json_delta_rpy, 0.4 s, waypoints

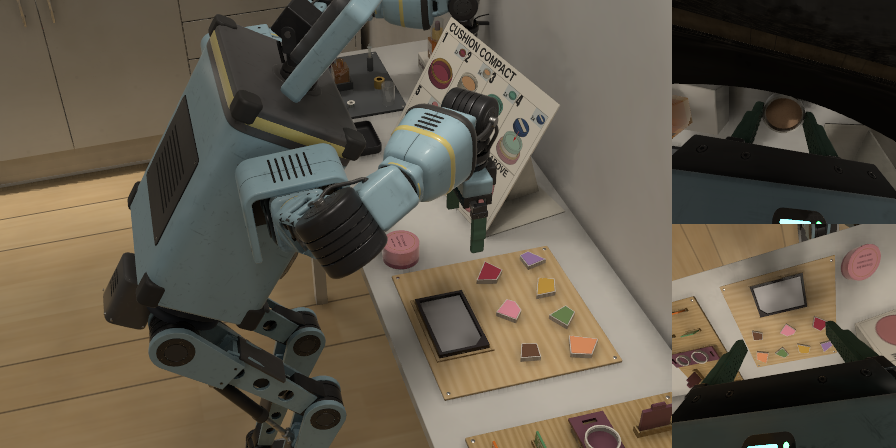R 337 -348 227, 0 0 -100, 0 100 0, 110. L 592 394 46, 1 0 -100, 0 -100 0, 55. Base. Camera -94 -1512 1196, 14 78 -61, 97 -22 -5

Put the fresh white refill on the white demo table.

{"right": {"position": {"x": -0.3, "y": 0.0, "z": 0.1}}, "left": {"position": {"x": -64.1, "y": 6.1, "z": 56.1}, "grip": 0.41}, "base": {"forward": -0.2, "left": -0.2, "turn_left": 0.0}}
